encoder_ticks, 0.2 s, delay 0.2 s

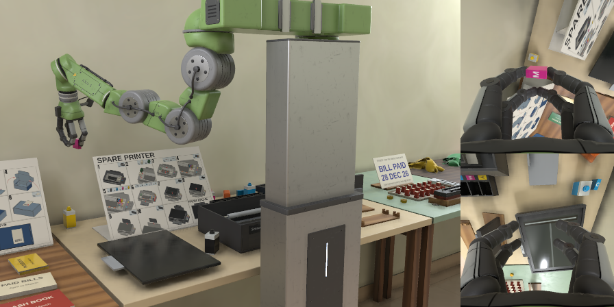R joints 29 -6 71 53 106 164 77, 467 -400 223, 0 -1 -100, 100 0 0, 59, tips 18 -37 146, 18 37 146, -18 36 146, -18 -37 147. L joints 28 23 70 23 64 -137 43, 601 425 318, 23 -10 -97, -95 -26 -20, 26, tips 19 20 146, 18 -22 146, -18 -5 141, -18 6 141. Torso joints 759. Base. Camera -1056 920 567, 81 -56 -17, -57 -82 0
2374,1985,2851,2654,3251,3913,2925,59,18,-37,146,18,37,146,-18,36,146,-18,-37,147,2364,2315,2848,2315,2771,486,2537,26,19,20,146,18,-22,146,-18,-5,141,-18,6,141,759,0,0,2048

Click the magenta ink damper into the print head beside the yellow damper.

2374,1984,2852,2654,3251,3914,2924,59,18,-37,146,18,38,146,-18,37,146,-18,-38,147,2362,2315,2849,2315,2768,485,2538,11,19,-1,137,18,8,133,-18,7,135,-18,-6,135,759,0,-87,2047
